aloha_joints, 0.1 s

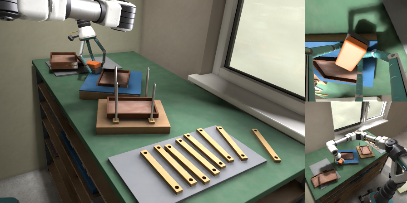R joints 76 60 -75 86 -108 108 -114, 494 -420 856, -23 -27 -93, 74 -67 1, 36, tips 0 -42 198, 6 14 194, -3 15 194. Torso joints 323. Base. Camera -722 -491 1290, 88 -16 -44, -14 -99 8
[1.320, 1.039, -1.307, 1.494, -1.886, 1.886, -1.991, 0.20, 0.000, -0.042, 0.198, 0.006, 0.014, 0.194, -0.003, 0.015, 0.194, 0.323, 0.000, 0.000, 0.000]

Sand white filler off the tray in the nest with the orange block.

[1.331, 1.021, -1.307, 1.446, -1.895, 1.887, -2.023, 0.12, 0.000, -0.004, 0.189, -0.004, -0.004, 0.187, -0.001, -0.011, 0.188, 0.323, 0.000, 0.000, -0.001]
